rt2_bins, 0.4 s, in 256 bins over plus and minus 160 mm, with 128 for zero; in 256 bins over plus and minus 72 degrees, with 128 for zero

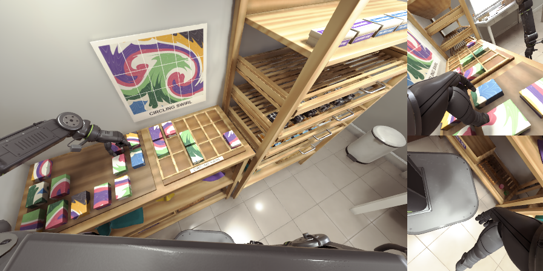R 82 -216 513, -49 -34 -80, 66 46 -60, 81, tips 13 -10 103, 18 89 104, 3 90 105, -11 90 102, -24 88 86. L 434 361 941, -18 -10 -98, -47 88 0, 34, tips 13 -7 105, 13 -71 105, 5 -37 61, -8 -34 52, -18 -33 47. Base. Camera 126 5 1489, 60 3 -80, 5 -100 0

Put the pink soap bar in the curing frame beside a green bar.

0 128 128 128 128 128 128 0 128 128 128 128 128 128 128 128 128 128 128 128 128 128 128 86 202 128 131 123 128 145 128 128 128 128 128 128 128 128 129 128 128 129 128 128 129 128 128 128
